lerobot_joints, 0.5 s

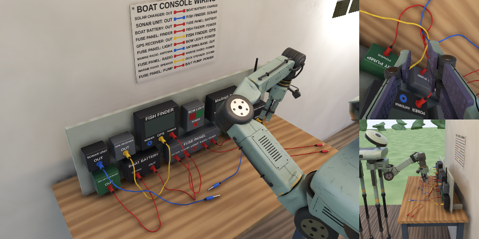R joints -17 119 78 95 -111 -106 -119, 638 -257 223, 15 15 -98, -61 80 3, 23. Torso joints 611. Base. Camera 52 596 853, 67 -48 -56, -58 -82 1
{"j1.pos": -16.6, "j2.pos": 119.4, "j3.pos": 77.6, "j4.pos": 94.8, "j5.pos": -110.9, "j6.pos": -105.8, "j7.pos": -118.8, "grip.pos": 19, "t1.pos": 610.7, "forward.pos": 0.0, "left.pos": 0.0, "turn_left.pos": 0.0}

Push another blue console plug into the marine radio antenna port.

{"j1.pos": -39.4, "j2.pos": 119.6, "j3.pos": 72.8, "j4.pos": 107.6, "j5.pos": -118.1, "j6.pos": -106.5, "j7.pos": -137.4, "grip.pos": 19, "t1.pos": 610.2, "forward.pos": -0.1, "left.pos": 0.1, "turn_left.pos": 0.0}
